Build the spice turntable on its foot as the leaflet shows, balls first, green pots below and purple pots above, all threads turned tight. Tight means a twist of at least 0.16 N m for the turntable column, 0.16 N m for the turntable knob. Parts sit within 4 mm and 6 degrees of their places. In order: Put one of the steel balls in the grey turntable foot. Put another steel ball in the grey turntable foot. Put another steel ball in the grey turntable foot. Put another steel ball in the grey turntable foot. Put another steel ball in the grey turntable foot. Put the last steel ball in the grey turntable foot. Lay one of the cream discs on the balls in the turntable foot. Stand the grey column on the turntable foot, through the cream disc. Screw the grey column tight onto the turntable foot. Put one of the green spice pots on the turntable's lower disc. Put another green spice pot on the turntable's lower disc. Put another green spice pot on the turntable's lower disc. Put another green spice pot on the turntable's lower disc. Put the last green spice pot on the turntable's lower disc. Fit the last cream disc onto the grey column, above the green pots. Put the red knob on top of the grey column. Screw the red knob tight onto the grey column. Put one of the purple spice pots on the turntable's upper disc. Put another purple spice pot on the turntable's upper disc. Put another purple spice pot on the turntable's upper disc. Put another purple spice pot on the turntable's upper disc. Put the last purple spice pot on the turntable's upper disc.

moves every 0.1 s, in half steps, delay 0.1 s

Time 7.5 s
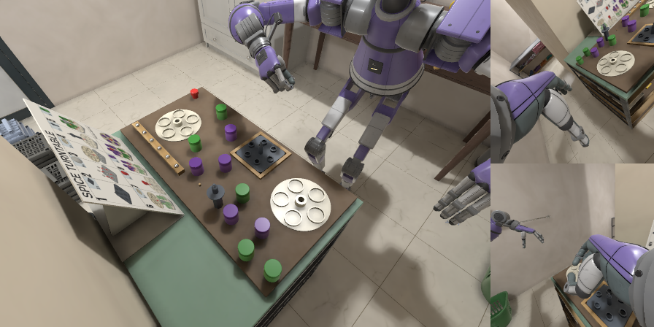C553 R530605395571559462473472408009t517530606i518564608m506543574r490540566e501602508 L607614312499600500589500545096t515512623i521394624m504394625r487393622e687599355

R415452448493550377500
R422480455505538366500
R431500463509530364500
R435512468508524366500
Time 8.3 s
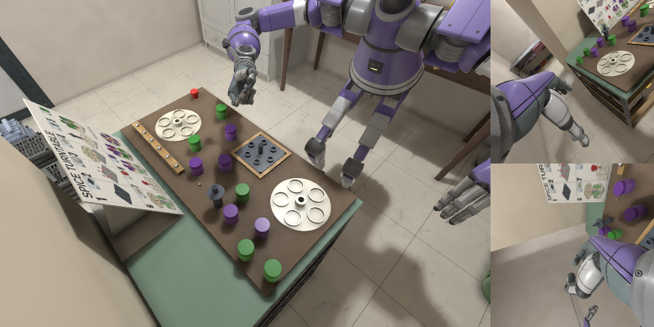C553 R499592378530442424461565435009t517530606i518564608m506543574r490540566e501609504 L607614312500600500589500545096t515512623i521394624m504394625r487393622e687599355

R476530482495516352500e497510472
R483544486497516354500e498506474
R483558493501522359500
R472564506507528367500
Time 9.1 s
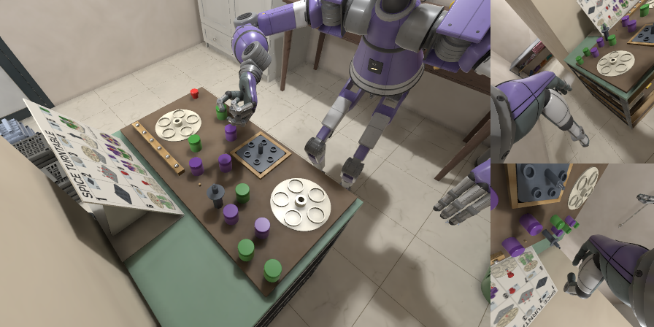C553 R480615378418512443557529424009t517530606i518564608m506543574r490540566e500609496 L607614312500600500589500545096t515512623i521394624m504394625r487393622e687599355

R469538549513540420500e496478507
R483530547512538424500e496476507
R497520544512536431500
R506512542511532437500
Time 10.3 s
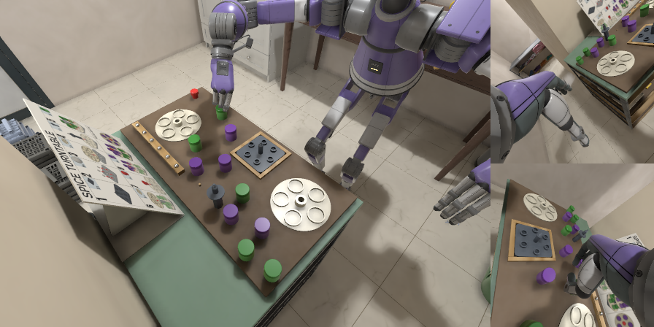C553 R481627404487599498506498400009t517530606i518564608m506543574r490540566e498598499 L607614312499600500589501545096t515512623i521394624m504394625r487393622e687599355

R502492508502512482500
R501496506501508491500
hold
hold
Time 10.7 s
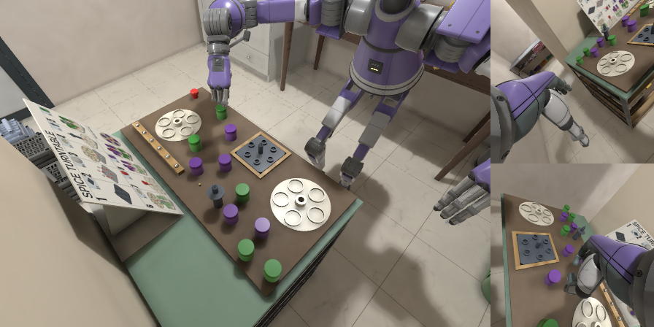C553 R482625406500600500496500400009t517530606i518564608m506543574r490540566e498597499 L607614312499600500589501545096t515512623i521394624m504394625r487393622e687599355

hold
B502498499
B506493497
B513486494
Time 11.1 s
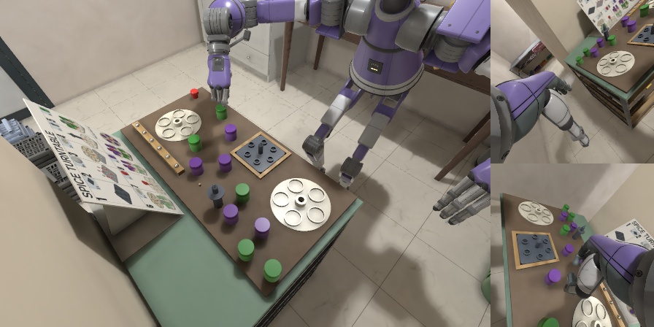C553 R482625406499600500496500400009t517530606i518564608m506543574r490540566e498597499 L607614312499600500589501545096t515512623i521394624m504394625r487393622e686599355

B520479490
B526473487
B530468485
B532466484
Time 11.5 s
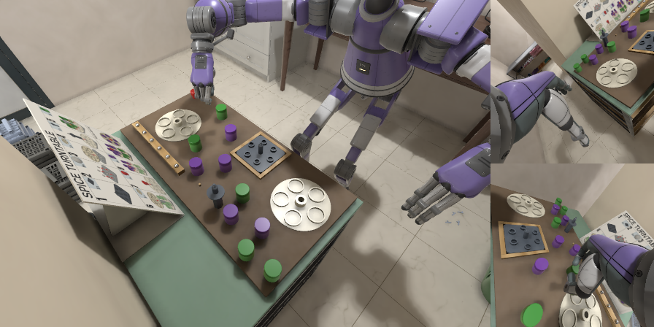C553 R467625410499600500493500400009t517530606i518564608m506543574r490540566e488597502 L589614312499600500591501542096t515512623i521394624m504394625r487393622e672599353

B533465484
B532467484
B529470486
B524475488
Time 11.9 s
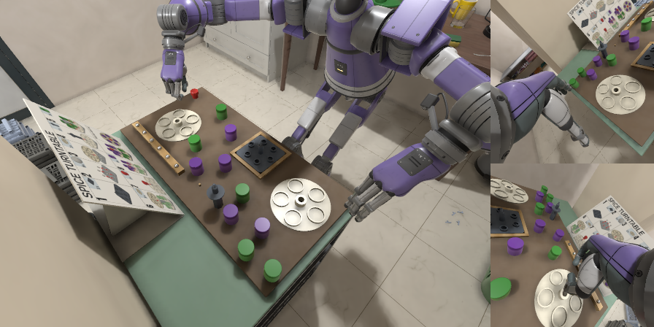C553 R444626417500600500488500401009t517530606i518564608m506543574r490540566e470597508 L561614313500600500593500538096t515512623i521394624m504394625r487393622e647599351

B518481491
B512488494
R504498500500500500500
R503498499
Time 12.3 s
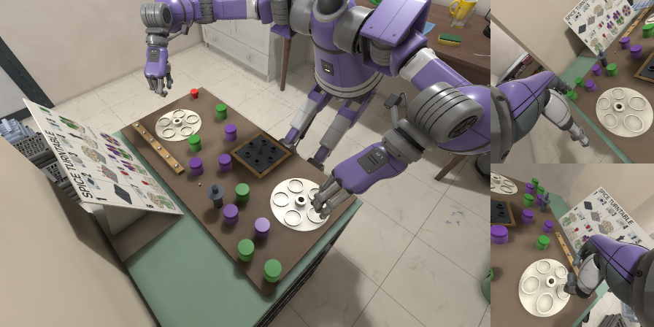C553 R432626421500600500486500401009t517530606i518564608m506543574r490540566e459597512 L547614314500600500593500536096t515512623i521394624m504394625r487393622e631599350

R503498499
hold
hold
hold
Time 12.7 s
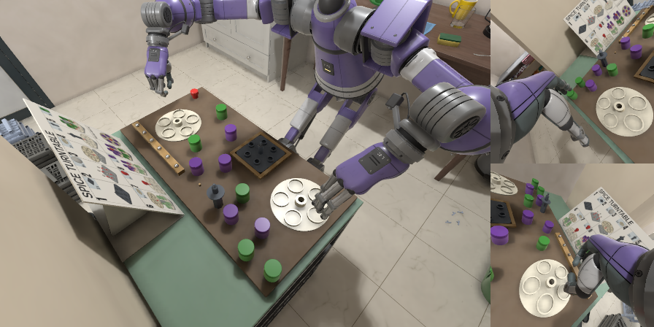C553 R433625421500600500486500401009t517530606i518564608m506543574r490540566e459597512 L548614314499600500593501536096t515512623i521394624m504394625r487393622e631599349

hold
hold
E508501
E528505
E551509
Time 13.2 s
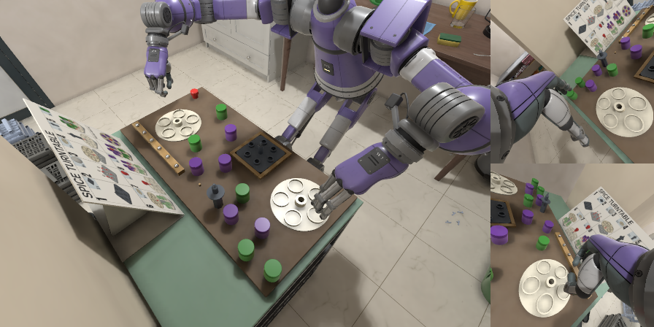C553 R433625421500600500486500401009t517530606i518564608m506543574r490540566e458597512 L548614314499600500593500536096t515512623i521394624m504394625r487393622e631599349

E562512
E550510
hold
hold
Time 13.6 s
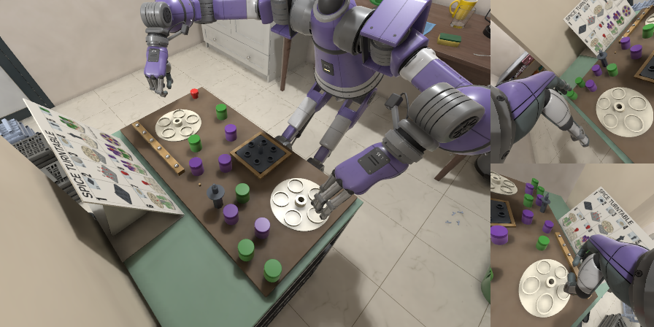C553 R433625421500600500486500401009t517530606i518564608m506543574r490540566e458597512 L548614314499600500593500536096t515512623i521394624m504394625r487393622e631599349

hold
hold
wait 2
R484514491500498500500
R468532481
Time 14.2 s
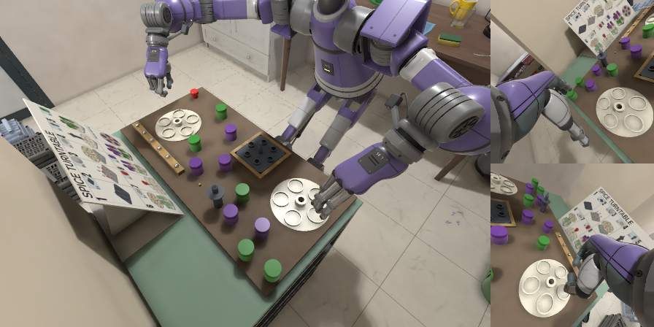C553 R433625421500600500486500401009t517530606i518564608m506543574r490540566e458597512 L548614314499600500593500536096t515512623i521394624m504394625r487393622e631599349

R451550471500496500500
R439558465500492500500
R432564461500492500500
R435564461499492501500
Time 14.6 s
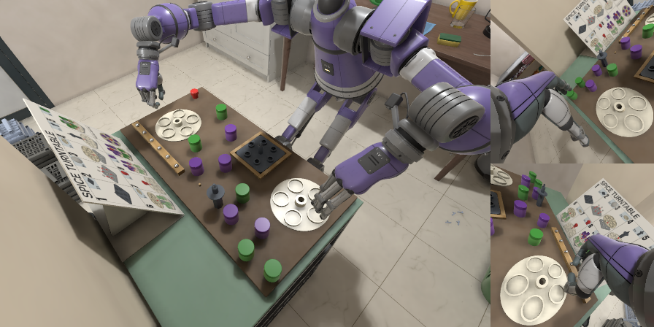C553 R423635415501600500489500401009t517530606i518564608m506543574r490540566e457601503 L548614314500600500593500536096t515512623i521394624m504394625r487393622e631599349

R438560464500494503500
R445550468500494503500
R458538475
R468530481499498501500
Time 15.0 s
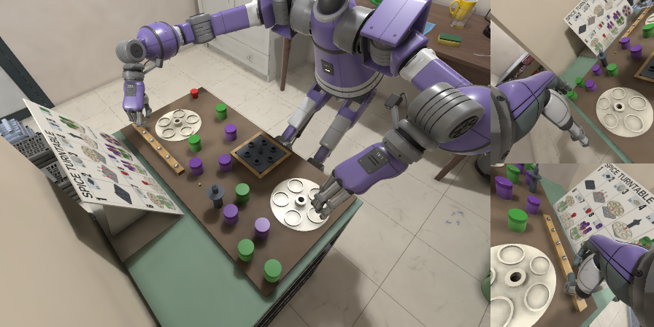C553 R410647408501600500495500400009t517530606i518564608m506543574r490540566e457605487 L548614314500600500593500536096t515512623i521394624m504394625r487393622e631599349

R481518491
hold
R497498500501500501500
hold
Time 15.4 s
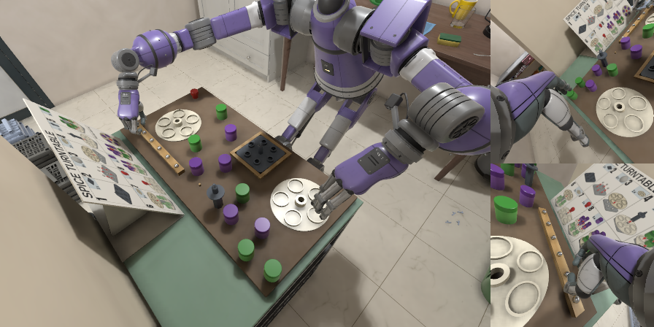C553 R406651405501600500496500400009t517530606i518564608m506543574r490540566e458606480 L548614314500600500593500536096t515512623i521394624m504394625r487393622e631599349

hold
R501514499
R503526500
R503532500
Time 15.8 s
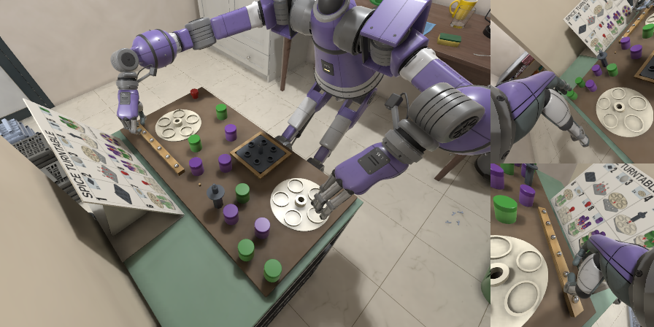C553 R406652405500600500496500400009t517530606i518564608m506543574r490540566e458606479 L548614314499600500593501536096t515512623i521394624m504394625r487393622e631599349

R500528500499500501500
R500520500
R500510500
R500508500
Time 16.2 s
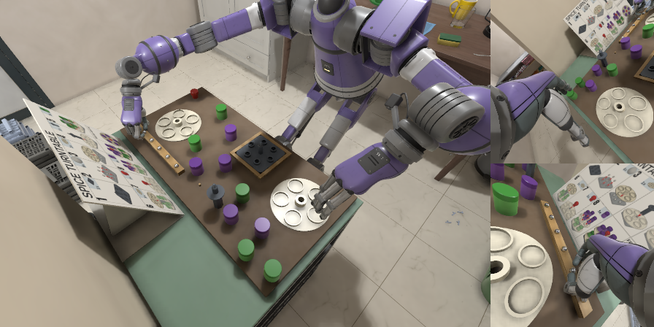C553 R406658405500600500496500400009t517530606i518564607m506543574r490540566e458609479 L548614314499600500593500536096t515512623i521394624m504394625r487393622e631599349

R500512500i500500501
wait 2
R500508500
R501506501t500502501i500498501
Rt500505501i500496501
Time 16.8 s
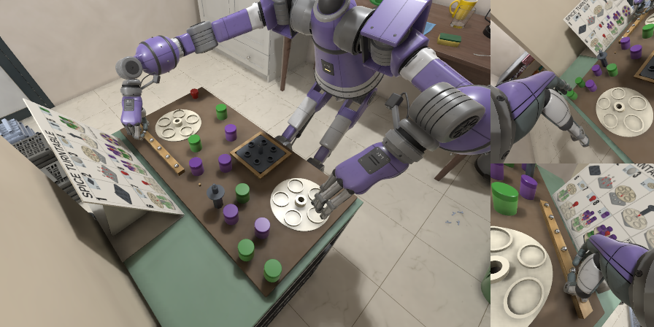C553 R406658405499600499496499400008t518530606i518563607m506543574r490540566e459609479 L548614314499600500593501536096t515512623i521394624m504394625r487393622e631599349

hold
R500506503i500496500
Rt500498500i500495501
hold
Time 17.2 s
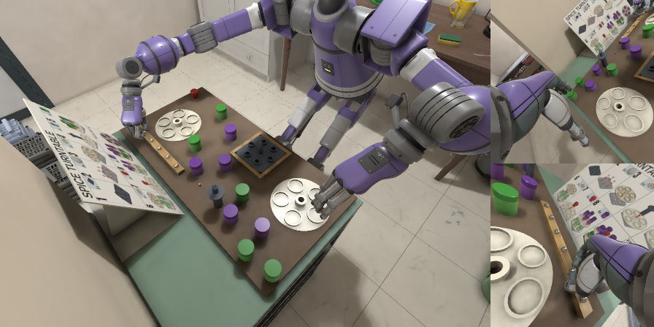C553 R406658405499600499496499400003t517534607i518560608m506543574r490540566e459609479 L548614314499600500593501536096t515512623i521394624m504394625r487393622e631599349

Rt500499500i500500499
Rt500504498i500499499m500500498r500500498
Rt501505498m500500497r500500497
Ri501497499m500500497
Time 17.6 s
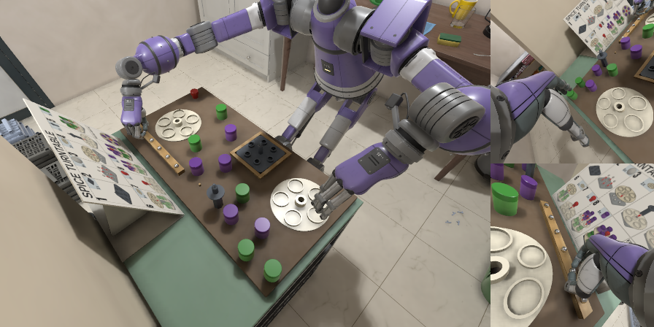C553 R406658405499600499496499400003t517532606i518558607m506543574r490541566e459609479 L548614314499600500593501536096t515512623i521394624m504394625r487393622e631599349

Rm500500497r500500497
Rt500503499m500500497r500500497
Rm500500497
Rm500500497r500500497
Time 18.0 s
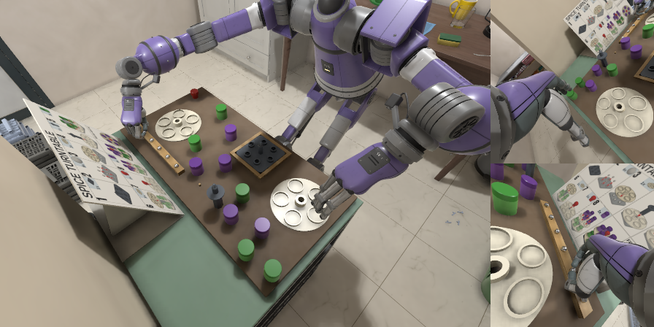C553 R406658405499600499496499400002t518534606i519558607m506543570r490541562e459609479 L548614314499600500593501536096t515512623i521394624m504394625r487393622e631599349

hold
R501502501m500500497r500501497
R503488500
R504468498e495480509
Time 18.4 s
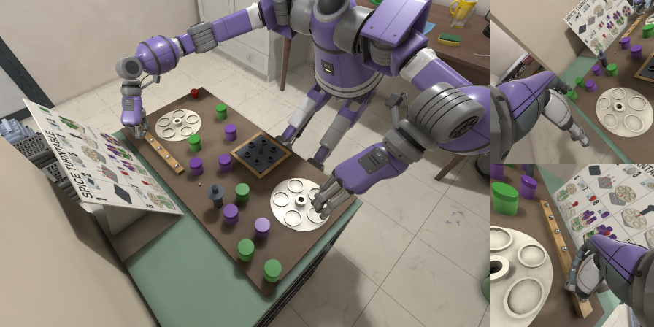C553 R406658405499600499496499400002t518534606i519558607m507543567r490541559e459609479 L548614314499600500593501536096t515512623i521394624m504394625r487393622e631599349

R513444495i500496499m500501499r500501499
R525432493
R543436489
R556450484
